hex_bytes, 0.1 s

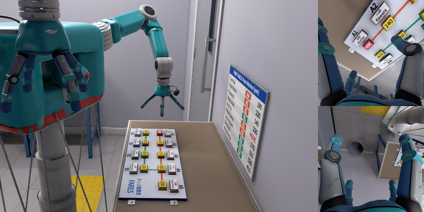R -186 154 450, 0 100 -1, 60 1 80, 126, tips 0 -73 123, 72 0 123, 0 72 123, -72 0 123. L 31 464 1193, 1 100 -1, -4 -1 -100, 100, tips 0 57 123, 96 0 109, 0 -56 123, -95 0 109. Base. Camera 1435, 1 35 94, 100 -3 0

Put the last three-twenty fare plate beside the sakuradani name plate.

8008008008008008000008008008008008008008008008008008008007FC6A5800800800800356800800800800800800800800800800800800800800800
